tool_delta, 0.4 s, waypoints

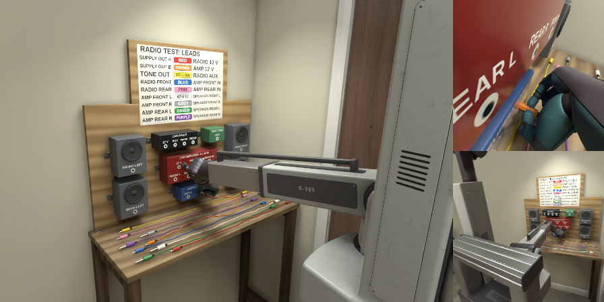R -93 513 1245, -29 91 30, 69 -2 72, 0, tips 17 38 104, 19 56 103, 7 33 70, -8 29 63, -17 31 56. Base. Camera 1419, 1 24 97, 100 -2 0

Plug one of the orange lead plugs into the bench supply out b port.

R507501502500500500500t504526476i506477478m500500500r500500498l501500501 B500500500
